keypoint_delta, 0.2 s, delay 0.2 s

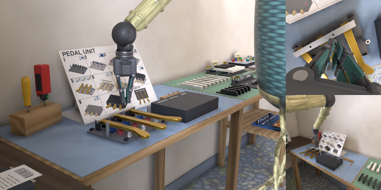R -64 326 1204, 1 100 1, 99 -1 16, 7. Camera 432, 0 26 97, 100 0 0

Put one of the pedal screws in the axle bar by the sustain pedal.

R501505501505500501491500499
